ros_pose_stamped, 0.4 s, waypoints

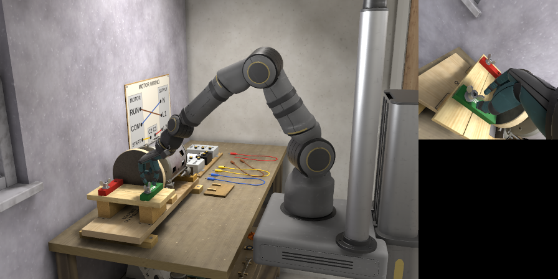R 548 -17 168, 4 -2 -100, 99 -10 5, 10, tips 13 23 105, 12 55 105, 5 37 62. Base. Camera -3 1042 612, 30 -92 -26, -95 -31 -2
pose: {position: {x: 0.5483, y: -0.0167, z: 0.1685}, orientation: {x: 0.743, y: 0.669, z: 0.009, w: 0.023}}
gripper: {position: 0.0103}
thumb: {thumb_x: 0.0131, thumb_y: 0.0233, thumb_z: 0.1049}
index: {index_x: 0.0125, index_y: 0.0554, index_z: 0.1053}
middle: {middle_x: 0.0054, middle_y: 0.0371, middle_z: 0.0618}
base: {forward: 0.0000, left: 0.0000, turn_left: 0.000}

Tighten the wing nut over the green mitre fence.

pose: {position: {x: 0.5389, y: -0.0069, z: 0.1940}, orientation: {x: 0.696, y: 0.717, z: 0.039, w: 0.021}}
gripper: {position: 0.0096}
thumb: {thumb_x: 0.0131, thumb_y: 0.0235, thumb_z: 0.1049}
index: {index_x: 0.0123, index_y: 0.0550, index_z: 0.1052}
middle: {middle_x: 0.0054, middle_y: 0.0363, middle_z: 0.0622}
base: {forward: 0.0000, left: 0.0002, turn_left: 0.000}
